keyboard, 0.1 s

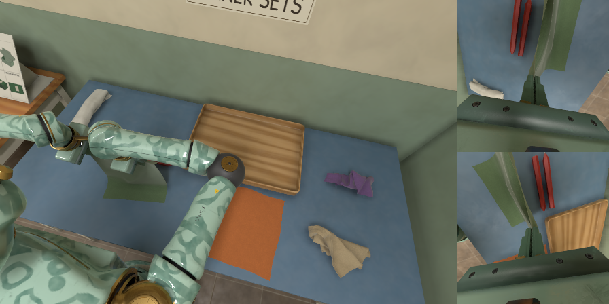R -245 657 368, 7 96 28, 23 -28 93, 2. L -404 662 398, 7 96 28, -22 29 -93, 2. Base. Camera 874, 4 85 53, 100 -5 0

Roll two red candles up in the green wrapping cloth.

R> d3 f12 w11 k1 x1 L> d3 f11 w11 k1 z2
